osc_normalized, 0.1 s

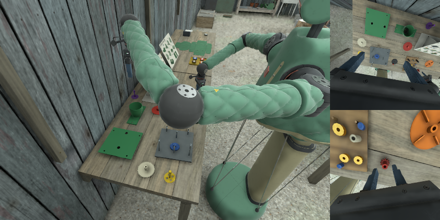R 494 -422 65, 0 0 -100, 47 -88 0, 40. L 823 141 512, 0 0 -100, 0 -100 0, 110. Base. Camera 484 890 944, 17 -73 -66, -97 -24 2

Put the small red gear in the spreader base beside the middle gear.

[0.002, 0.008, -0.034, 0.000, 0.000, 0.000, 0.28, 0.000, 0.000, 0.000, 0.000, 0.000, 0.000, -1.00, 0.000, 0.000, 0.000]
